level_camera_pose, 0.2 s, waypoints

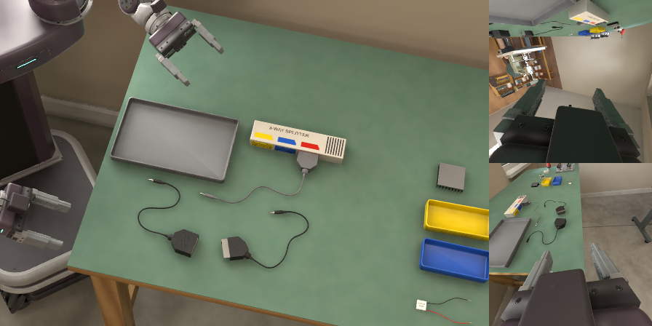R -289 1515 700, 89 45 -9, -7 -6 -100, 76. L -13 1471 1081, 68 7 -73, 70 -34 63, 94. Camera 2427, 5 87 49, 100 -6 0
R428879425589545491493494400076 L497868520568507427570466563094

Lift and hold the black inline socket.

R440881427584553487487496401076
